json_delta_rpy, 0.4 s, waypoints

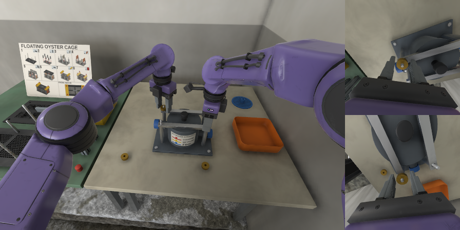R 539 -125 140, 0 0 -100, 96 -28 0, 40. L 636 43 141, 0 0 -100, -56 -83 0, 40. Base. Camera 134 1 555, 74 1 -68, 1 -100 0

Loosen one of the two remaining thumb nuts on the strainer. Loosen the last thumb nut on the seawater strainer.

{"right": {"position": {"x": -0.4, "y": 0.2, "z": 0.2}, "rotation": {"roll": 0.0, "pitch": 0.1, "yaw": 23.0}, "grip": 0.00}, "left": {"position": {"x": 0.1, "y": -0.6, "z": 0.5}, "rotation": {"roll": 0.0, "pitch": 0.0, "yaw": 23.0}, "grip": 0.00}}
